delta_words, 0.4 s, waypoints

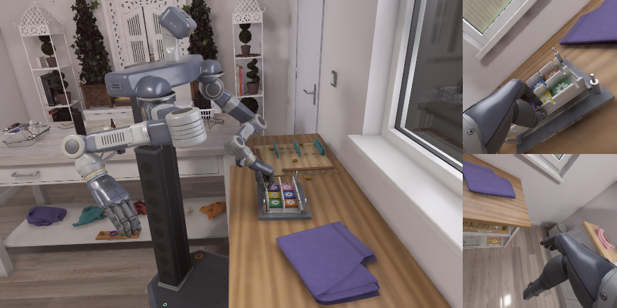R -329 501 726, 0 100 0, 79 0 -61, 96, tips 15 -12 123, 21 106 124, 4 106 125, -13 107 122, -28 104 102. L 115 683 1187, 9 100 -1, -99 9 9, 0, tips 16 -37 124, 16 -54 126, 6 -44 66, -10 -42 59, -22 -41 54. Base. Camera 755, -2 40 92, 100 5 0

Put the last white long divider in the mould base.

R right 0 L right 0t501494498i501506498m500500500r500500500l500500500 B500500500
